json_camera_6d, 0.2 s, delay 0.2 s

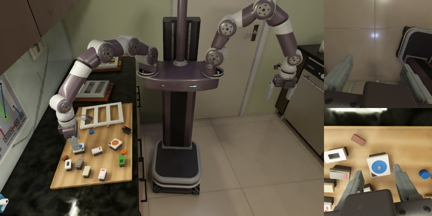R -395 159 950, 2 79 62, -29 -59 76, 59. L 624 -61 1102, 2 79 61, -100 -3 6, 94. Base. Camera 770, -2 -79 -61
{"right": {"position": [-0.395, 0.159, 0.950], "rotation": [-0.955, 0.196, -0.221, -0.295, -0.585, 0.755], "gripper": 0.059}, "left": {"position": [0.624, -0.061, 1.102], "rotation": [-0.064, 0.609, -0.791, -0.998, -0.025, 0.061], "gripper": 0.094}, "base": [0.000, 0.000, 0.000]}

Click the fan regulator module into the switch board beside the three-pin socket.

{"right": {"position": [-0.396, 0.158, 0.952], "rotation": [-0.955, 0.196, -0.221, -0.295, -0.585, 0.755], "gripper": 0.059}, "left": {"position": [0.624, -0.062, 1.102], "rotation": [-0.064, 0.608, -0.791, -0.998, -0.025, 0.061], "gripper": 0.094}, "base": [0.000, 0.000, 0.000]}
